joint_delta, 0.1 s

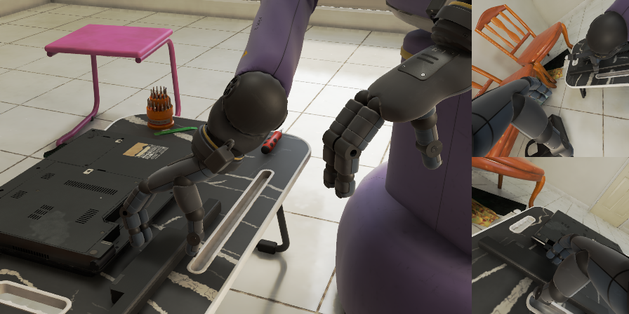R joints 51 -10 -60 43 -24 -64 120, 598 -9 293, 15 19 -97, 70 -72 -3, 55, tips 17 6 106, 26 76 107, 7 76 107. L joints 18 41 -44 133 -9 -76 59, 441 191 455, 0 0 -100, -100 0 0, 83, tips 17 11 104, 26 -92 107, 7 -92 107. Torso joints 35. Camera 749 557 693, -35 -82 -44, -92 40 0

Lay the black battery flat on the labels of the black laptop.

R523481461426522536540501t500499500i500499500m500500499 L500500500501500500500500
